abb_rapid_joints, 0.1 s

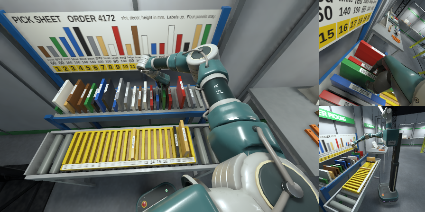R joints 91 30 -118 60 -102 93 -33, 634 -315 1037, 10 -3 -99, -39 -92 -1, 15, tips 15 26 124, 16 68 125, 6 43 74, -10 40 66, -21 39 60. Torso joints 861. Base. Head -26 52. Camera 123 -37 1575, 55 -27 -79, -44 -90 0
MoveAbsJ [90.7,29.8,-118.3,59.9,-101.5,92.5,-32.8], vmax, fine, tool0;
g_MoveTo 14.7;
Set_thumb [15.4,25.8,123.9];
Set_index [15.7,67.7,125.4];
Set_middle [6.0,43.2,74.2];
Set_ring [-9.5,40.0,66.1];
Set_little [-21.2,38.9,59.7];
Set_torso [861.4];
Set_base [0.0,0.0,0.0];
Set_head [-26.1,52.1];

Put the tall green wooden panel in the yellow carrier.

MoveAbsJ [90.5,29.8,-118.3,59.9,-101.6,92.3,-32.6], vmax, fine, tool0;
Set_thumb [15.6,25.7,124.0];
Set_index [15.5,67.4,125.1];
Set_middle [5.7,43.3,73.5];
Set_ring [-9.6,40.2,65.5];
Set_little [-21.3,39.1,59.0];
Set_head [-25.9,52.0];
